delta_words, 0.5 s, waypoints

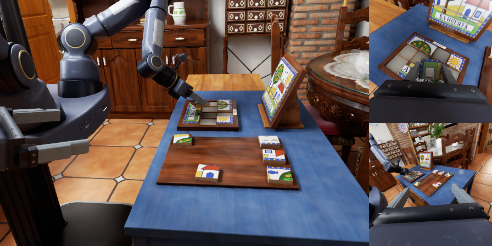R -204 193 418, 72 23 65, 64 14 -76, 110. L 38 357 991, 72 64 26, 34 0 -94, 55. Base. Camera 435, -2 41 91, 100 5 0

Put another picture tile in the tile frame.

R right 0 tipaway 0 L left 7 away 69 ccw 34 close 9 B500500500
